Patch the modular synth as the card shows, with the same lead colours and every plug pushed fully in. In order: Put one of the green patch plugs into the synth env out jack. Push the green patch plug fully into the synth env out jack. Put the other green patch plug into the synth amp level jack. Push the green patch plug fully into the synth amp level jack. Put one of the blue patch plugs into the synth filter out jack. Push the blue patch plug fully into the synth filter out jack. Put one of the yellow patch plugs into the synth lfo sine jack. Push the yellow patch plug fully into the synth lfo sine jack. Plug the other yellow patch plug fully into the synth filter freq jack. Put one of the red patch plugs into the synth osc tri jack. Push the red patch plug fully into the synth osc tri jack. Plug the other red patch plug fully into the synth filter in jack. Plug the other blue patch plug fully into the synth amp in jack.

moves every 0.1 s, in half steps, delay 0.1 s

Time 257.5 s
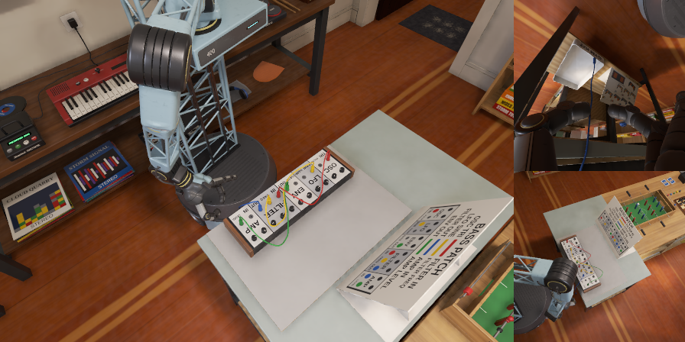C555 R452773393556582486526500597026t500474657i530625657m500524660r470625657e445610387

R496608501498510493500
R498608499496510493500
R500606500496508493500
R503604497497508491500
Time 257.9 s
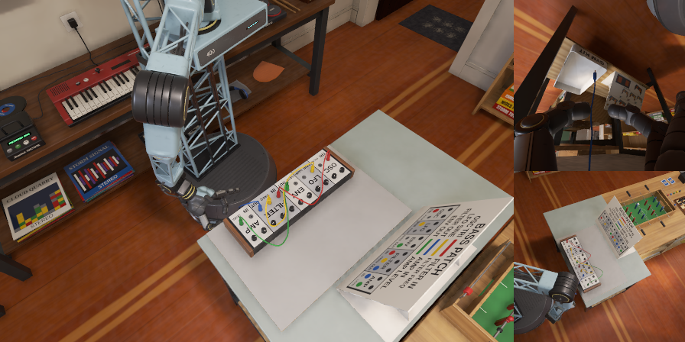C555 R452796393559578481532500595026t500474657i530625657m500524660r470625657e438634386

R508600494497510491500
R518586489496508493500e472592517
R524568484496508493500e483572516
R524548484495506494500e490554514
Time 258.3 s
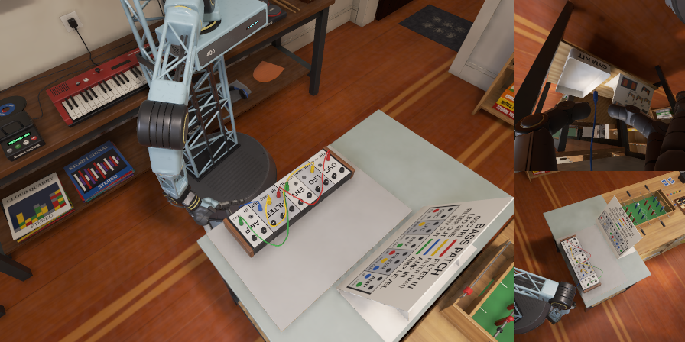C555 R454815391563574476537499593026t500474657i530625657m500524660r470625657e433654390

R520536489497504495500
R514524489497502497500
R510516495
R505508497
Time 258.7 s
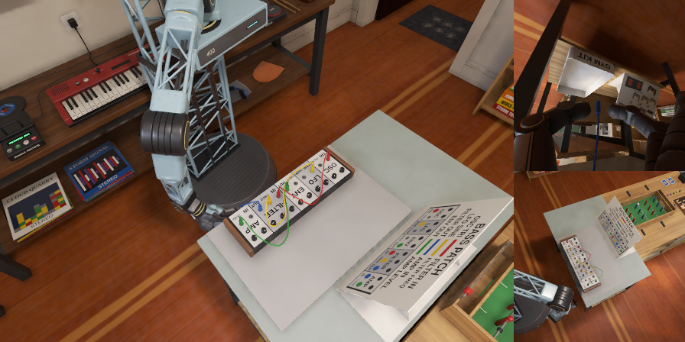C555 R458822388565571473539500592026t500474657i530625657m500524660r470625657e432660392

hold
R500500500
hold
R502500499
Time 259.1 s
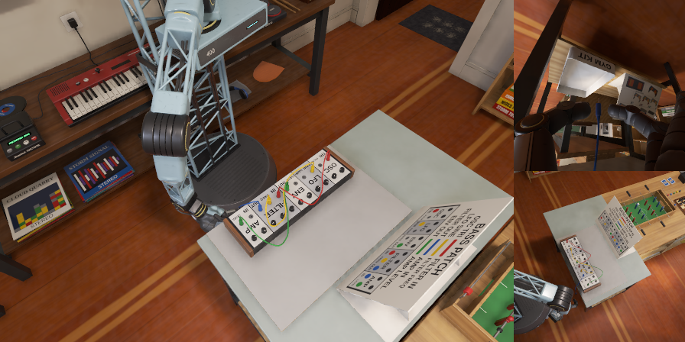C555 R458822388565571473539500592026t500474657i530625657m500524660r470625657e433661392

R516504496
R534506491
R543506488
R542502485
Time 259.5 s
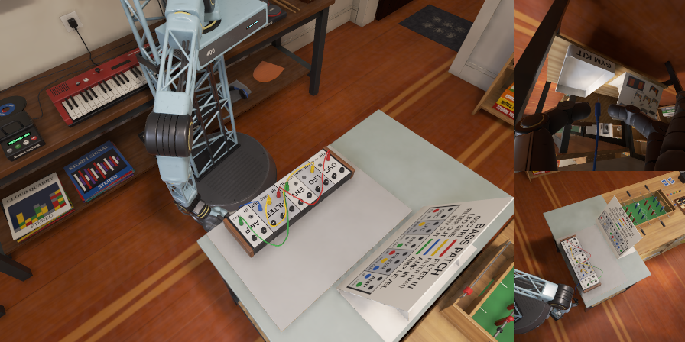C555 R464823386565571473539500592026t500474657i530625657m500524660r470625657e436661391

R533500487
R526500489
R519500493
R512500495
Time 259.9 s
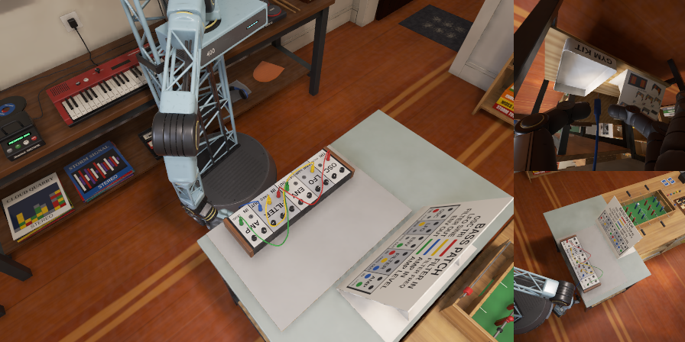C555 R470824384565571473539500592026t500474657i530625657m500524660r470625657e440661391

hold
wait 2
R504500499t500503500m500497500
R507498498t500504500m500495500
R507498498t500504500
